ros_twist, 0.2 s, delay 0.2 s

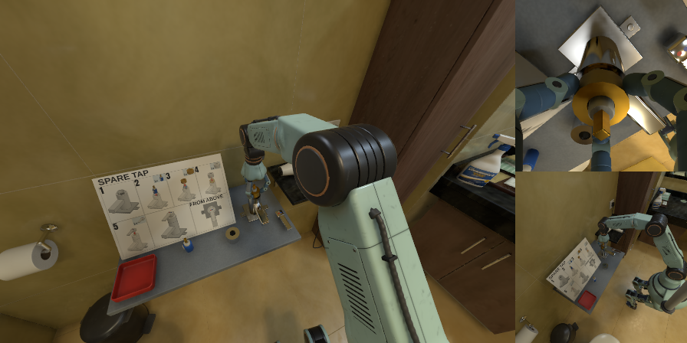R 547 64 131, -1 0 -100, -92 -40 0, 43, tips 0 -29 146, 25 15 146, -25 15 146. Camera 62 187 632, 75 -21 -62, -27 -96 0

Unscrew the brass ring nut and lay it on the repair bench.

twist: {linear: {x: 0.000, y: 0.000, z: 0.000}, angular: {x: 0.00, y: 0.00, z: 1.57}}
gripper: {position: 0.025}
thumb: {thumb_x: 0.000, thumb_y: 0.000, thumb_z: 0.000}
index: {index_x: -0.002, index_y: 0.002, index_z: -0.003}
middle: {middle_x: 0.001, middle_y: -0.002, middle_z: -0.003}
